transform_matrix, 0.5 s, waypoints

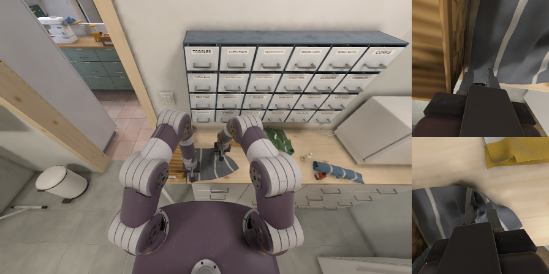R 505 -98 49, 19 0 -98, 4 -100 1, 30. L 368 81 25, 2 0 -100, -1 -100 0, 30. Base. Head 0 52. Camera 20 0 831, 62 0 -78, 0 -100 0
right matrix: 0.982 0.036 0.188 0.505 0.038 -0.999 -0.004 -0.098 0.187 0.011 -0.982 0.049; gripper: 0.030
left matrix: 1.000 -0.011 0.016 0.368 -0.011 -1.000 -0.003 0.081 0.016 0.003 -1.000 0.025; gripper: 0.030
base: 0.000 0.000 0.000
head: 0.002 0.899

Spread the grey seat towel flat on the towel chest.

right matrix: 0.988 0.089 0.128 0.450 0.090 -0.996 -0.003 -0.139 0.128 0.014 -0.992 0.066
left matrix: 0.998 -0.012 0.055 0.350 -0.012 -1.000 -0.001 0.080 0.055 0.000 -0.998 0.028
